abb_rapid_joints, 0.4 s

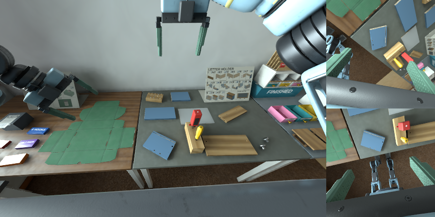R joints 127 12 -78 64 -75 115 -122, 492 -75 1313, 0 0 -100, 0 -100 0, 110. L joints 72 60 -32 115 99 -94 89, 428 271 1159, 19 -47 -86, 58 -65 49, 110. Torso joints 497. Base. Head -3 45. Camera 122 -4 1425, 71 -4 -70, -5 -100 0
T_ROB_R: MoveAbsJ [126.8,11.9,-77.5,63.7,-74.8,115.3,-122.1], vmax, fine, tool0;
T_ROB_R: g_MoveTo 110.0;
T_ROB_L: MoveAbsJ [71.9,60.4,-32.4,114.6,99.0,-94.4,89.1], vmax, fine, tool0;
T_ROB_L: g_MoveTo 110.0;
Set_torso [497.1];
Set_base [0.0,0.0,0.0];
Set_head [-3.0,44.6];

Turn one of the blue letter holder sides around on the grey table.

T_ROB_R: MoveAbsJ [126.8,11.9,-77.5,63.7,-74.8,115.3,-122.2], vmax, fine, tool0;
T_ROB_L: MoveAbsJ [71.9,60.3,-32.5,114.5,98.9,-94.5,89.2], vmax, fine, tool0;
Set_base [9.0,45.6,0.0];
